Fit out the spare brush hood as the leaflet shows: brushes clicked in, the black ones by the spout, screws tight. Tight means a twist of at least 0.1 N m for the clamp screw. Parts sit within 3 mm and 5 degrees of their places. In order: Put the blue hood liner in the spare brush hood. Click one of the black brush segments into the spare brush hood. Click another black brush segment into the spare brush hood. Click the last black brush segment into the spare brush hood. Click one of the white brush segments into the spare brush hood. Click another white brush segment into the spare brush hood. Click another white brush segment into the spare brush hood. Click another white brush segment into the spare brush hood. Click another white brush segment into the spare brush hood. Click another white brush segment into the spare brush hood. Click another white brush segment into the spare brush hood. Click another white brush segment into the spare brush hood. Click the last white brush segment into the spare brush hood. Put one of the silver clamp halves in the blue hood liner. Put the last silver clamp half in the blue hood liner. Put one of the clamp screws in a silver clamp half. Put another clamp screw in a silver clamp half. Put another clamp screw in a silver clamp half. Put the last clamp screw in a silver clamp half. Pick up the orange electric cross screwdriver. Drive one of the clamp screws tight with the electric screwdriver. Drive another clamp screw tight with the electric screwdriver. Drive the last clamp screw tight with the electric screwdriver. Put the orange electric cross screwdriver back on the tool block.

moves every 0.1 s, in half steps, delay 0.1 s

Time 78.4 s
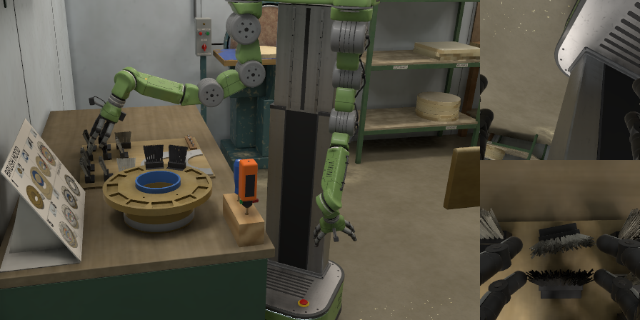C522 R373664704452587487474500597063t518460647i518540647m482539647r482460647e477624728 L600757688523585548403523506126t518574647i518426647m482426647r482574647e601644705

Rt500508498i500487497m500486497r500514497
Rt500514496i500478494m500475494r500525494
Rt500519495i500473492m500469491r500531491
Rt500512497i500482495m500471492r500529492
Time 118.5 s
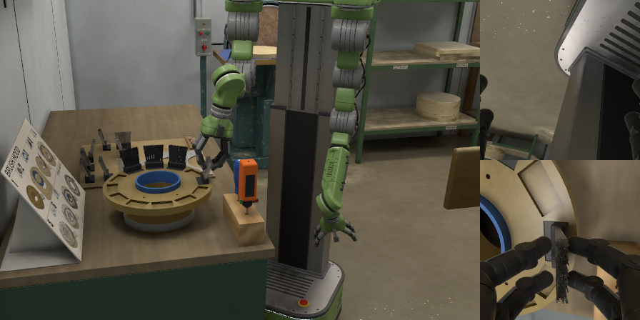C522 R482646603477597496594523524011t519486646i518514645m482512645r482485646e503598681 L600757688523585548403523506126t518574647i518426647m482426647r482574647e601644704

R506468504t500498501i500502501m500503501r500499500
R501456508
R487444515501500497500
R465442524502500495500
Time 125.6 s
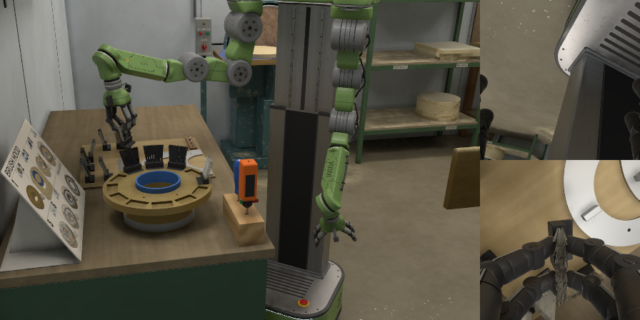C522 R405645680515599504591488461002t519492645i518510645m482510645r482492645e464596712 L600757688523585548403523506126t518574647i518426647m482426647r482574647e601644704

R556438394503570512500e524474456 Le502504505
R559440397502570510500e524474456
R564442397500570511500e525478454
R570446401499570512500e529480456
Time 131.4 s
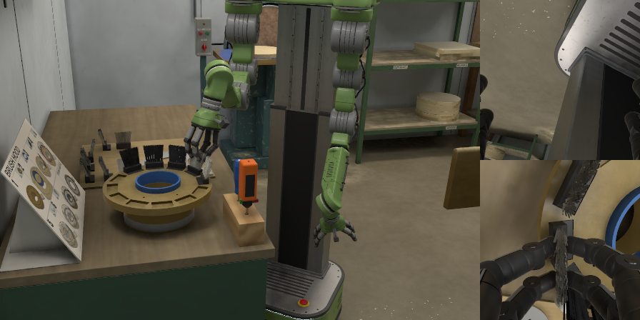C522 R474646620476595480430469436001t519493645i518510645m482510645r482493645e502620700 L600757688523585548403523506126t518574647i518426647m482426647r482574647e601644705

hold
R501496497t500521488i500469481m500468481r500532479
Rt500507496i500488495m500488495r500512494
Rt500499500i500500501m500501500r500500501
R502498499t500499500i500501500m500501500r500499500
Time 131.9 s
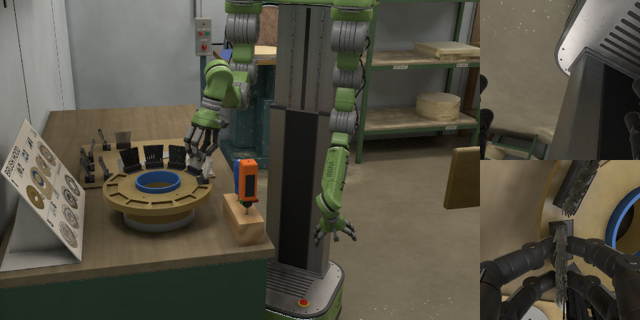C522 R474646620476595480430469436003t519491645i518510645m482510646r482491646e502620700 L600757688523585548403523506126t518574647i518426647m482426647r482574647e601644705

Rt500499500i500502500m500502500r500499500
Rt500499499i500502499m500502499r500499499
Rt500497499i500503499m500503499r500498499
Rr500498499
R499498503i500501500
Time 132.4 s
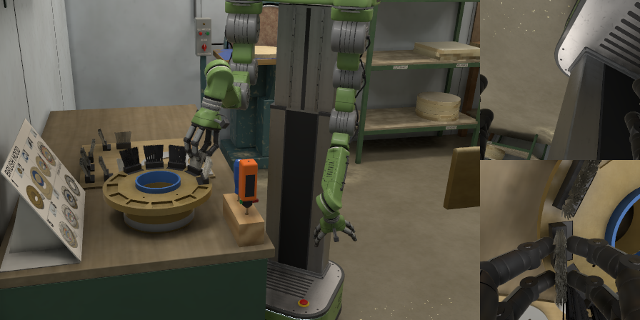C522 R474646619476595480430469435009t519489645i518513645m482513645r482489646e502620700 L600757688523585548403523506126t518574647i518426647m482426647r482574647e601644705

R500492504t500499501m500501501r500497501
R502486505t500498502i500501501m500501501r500496501
R504472505t500497502i500502501m500501501
R503458507i500502501
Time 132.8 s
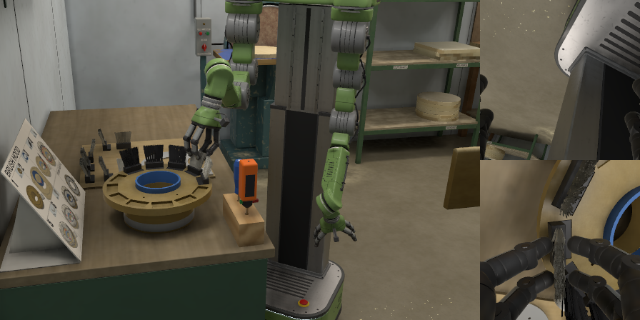C522 R474645619476595480430469436013t519486645i518515645m482516646r482486646e502619700 L600757688523585548403523506126t518574647i518426647m482426647r482574647e601644705

R498440510r500498500
R485434515501502497500t500499500m500501500
R463438525502504495500
R441448535503506492500
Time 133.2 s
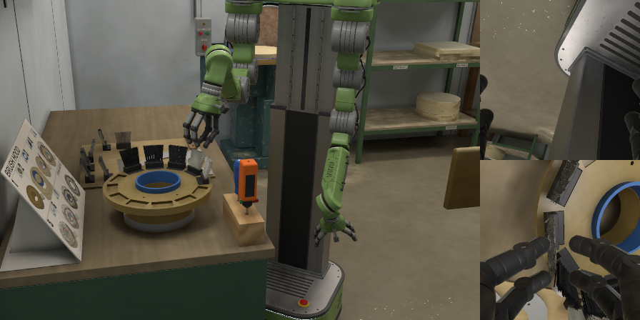C522 R473634621476595480430469436016t519484646i518516646m482516646r482483646e501613699 L600757688523585548403523506126t518574647i518426647m482426647r482574647e601644705

R418468547504508489500
R402484559503510488500
R395500569505510487500e458480523
R396508575505510487500e459482525
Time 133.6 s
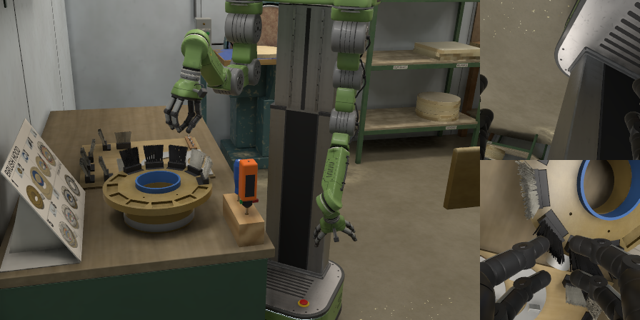C522 R457626631483597483424476439017t519483646i518516646m482517646r482483646e494606701 L600757688523585548403523506126t518574647i518426647m482426647r482574647e601644705

R401512582506512489500e460484529 Le500500500
R403516587506512489500
R407516592506512489500
R410516593506512489500
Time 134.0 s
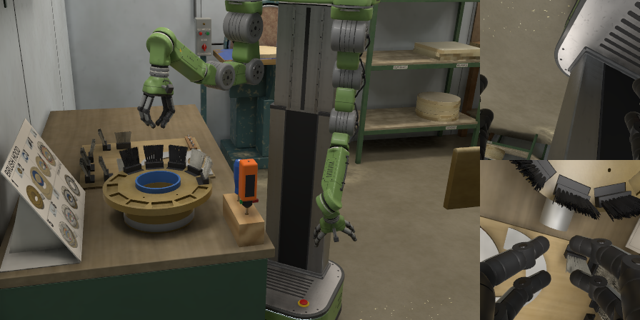C522 R435629647492599488418486445017t519483646i518516646m482517646r482483646e485603707 L600757688523585548403523506126t518574647i518426647m482426647r482574647e601644704

R415520595508510488500
R416522597508510488500
R418522600509512490500
R420524601509512490500
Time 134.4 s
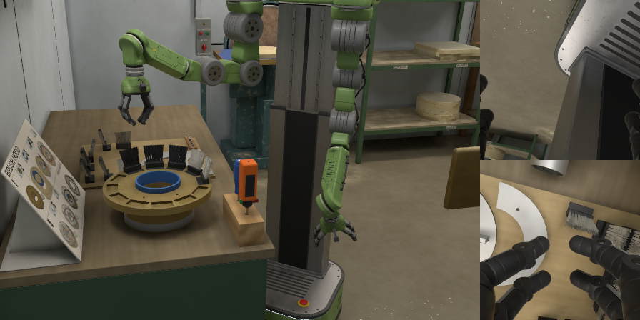C522 R417633668501600493413497451017t519483646i518516646m482517646r482483646e475600712 L600757688523585548403523506126t518574647i518426647m482426647r482574647e601644704

R424524600507512490500e450482525
R424526600507510490500e445474524 Le501502502
R423528602509510490500e439474525
R425530602509512490500
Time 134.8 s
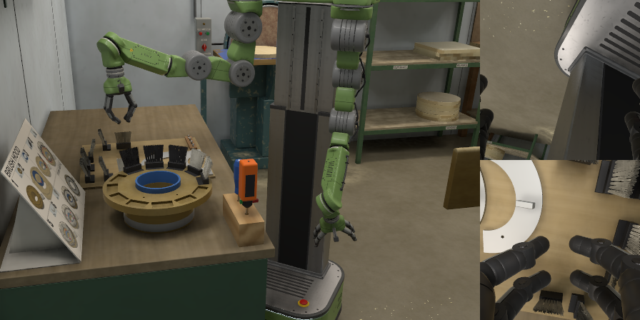C522 R400639689510600497409508459017t519483646i518516646m482517646r482483646e464595718 L600757688523585548403523506126t518574647i518426647m482426647r482574647e601644704

R423530598509512491500
R422534596510510493500
R423536592508510494500
R426540585508510494500
